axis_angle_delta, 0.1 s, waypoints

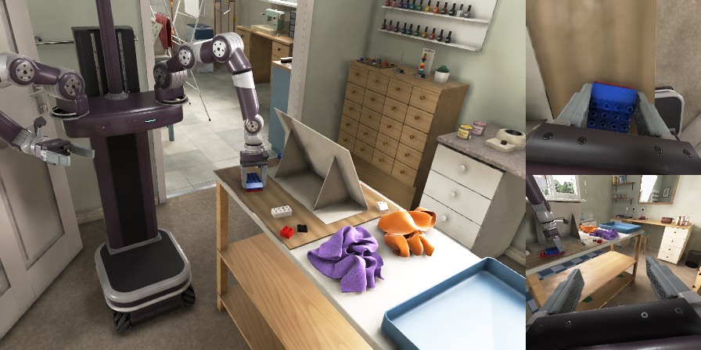R 312 -206 991, 76 65 -7, 65 -73 21, 94. L 467 346 836, 16 -5 -99, -28 -96 0, 63. Base. Camera 1502 -281 1549, -73 47 -49, 52 86 5

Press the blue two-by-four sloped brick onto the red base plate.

right position: 0.0 0.1 0.0
left position: 0.0 0.0 -1.0; rotation: 0.37 -0.16 0.92 0.4; gripper: 5.3
base: 0.0 0.0 0.0
